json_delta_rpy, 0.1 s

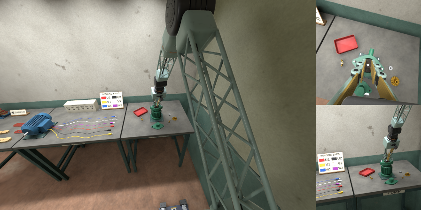R 938 120 181, 41 5 -91, 13 -99 0, 20. Camera 67 200 803, 81 -9 -58, -11 -99 0

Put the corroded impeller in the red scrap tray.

{"arm": {"position": {"x": -0.2, "y": 0.0, "z": 3.3}, "grip": 0.00}}
